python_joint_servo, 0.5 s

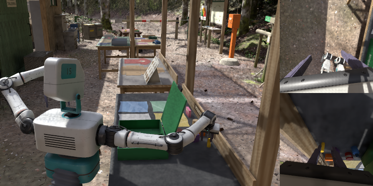R joints 78 96 -68 67 -77 69 -28, 431 -718 102, 56 -2 -83, 5 100 1, 43. L joints 150 50 -119 101 -51 103 -104, 380 270 258, 0 0 -100, 50 -87 0, 128. Torso joints 234. Base. Camera -1057 -645 903, 92 22 -33, 24 -97 1
right.servo_j([1.354, 1.674, -1.186, 1.164, -1.342, 1.208, -0.486])
right.gripper.move(0.043)
left.servo_j([2.617, 0.868, -2.079, 1.761, -0.897, 1.794, -1.824])
left.gripper.move(0.128)
torso.move(0.234)
base.move(0.000, 0.000, 0.000)

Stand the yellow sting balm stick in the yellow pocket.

right.servo_j([1.357, 1.475, -1.142, 0.916, -1.412, 1.178, -0.530])
left.servo_j([2.616, 0.867, -2.079, 1.760, -0.897, 1.794, -1.824])
